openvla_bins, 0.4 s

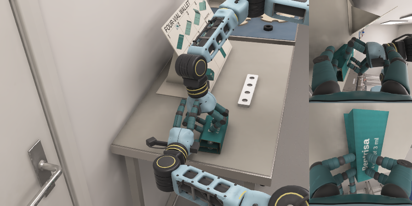R 164 81 1129, 29 82 49, 90 -7 -42, 18, tips 19 -17 109, 19 17 109, -19 17 109, -19 -17 110. L 101 58 1067, 31 -49 81, -5 -86 -50, 112, tips 19 66 131, 19 -66 131, -19 -66 131, -19 66 131. Base. Camera 765, -8 -81 -57

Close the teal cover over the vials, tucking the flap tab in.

128 130 128 126 130 123 41 128 128 128 128 128 128 128 128 128 128 128 128 128 128 128 128 128 128 255 128 128 128 128 128 128 128 128 128 128 128 128 128 128 128
